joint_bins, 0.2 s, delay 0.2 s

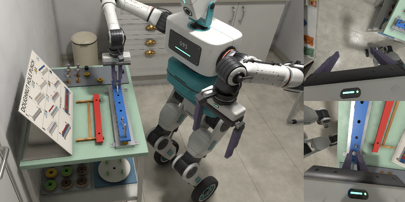R joints 119 52 -119 125 -78 76 4, 364 -212 85, 0 0 -100, 89 -45 0, 17. L joints 148 60 -130 80 114 -107 14, 430 449 300, 0 0 -100, 0 -100 0, 128. Torso joints 298. Base. Camera 998 816 972, -50 -59 -64, -79 61 6

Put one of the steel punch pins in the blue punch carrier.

126 128 127 128 126 127 128 27 128 128 128 128 128 128 128 255 128 128 128 128
